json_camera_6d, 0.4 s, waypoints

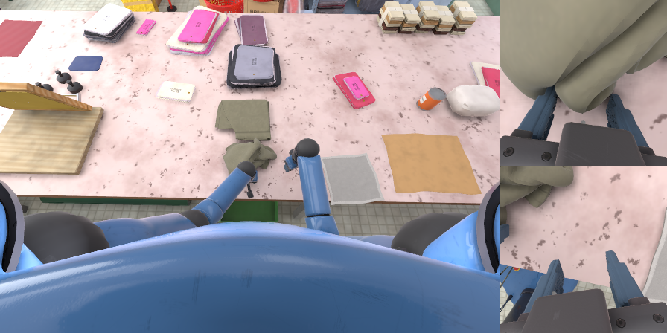R 189 -2 898, 0 24 97, 91 -41 10, 56. L -16 70 1025, -1 24 97, 100 0 0, 64. Base. Head 0 66. Camera 983, 0 -41 -91
{"right": {"position": [0.189, -0.002, 0.898], "rotation": [-0.420, -0.880, 0.219, 0.907, -0.408, 0.103], "gripper": 0.056}, "left": {"position": [-0.016, 0.070, 1.025], "rotation": [0.000, -0.970, 0.242, 1.000, 0.002, 0.005], "gripper": 0.064}, "base": [0.000, 0.000, 0.000], "head": [0.001, 1.152]}

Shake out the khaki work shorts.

{"right": {"position": [0.189, -0.002, 0.898], "rotation": [-0.420, -0.880, 0.219, 0.907, -0.408, 0.103], "gripper": 0.056}, "left": {"position": [-0.016, 0.071, 1.028], "rotation": [0.000, -0.971, 0.241, 1.000, 0.000, 0.000], "gripper": 0.064}, "base": [0.000, 0.000, 0.000], "head": [0.001, 1.152]}
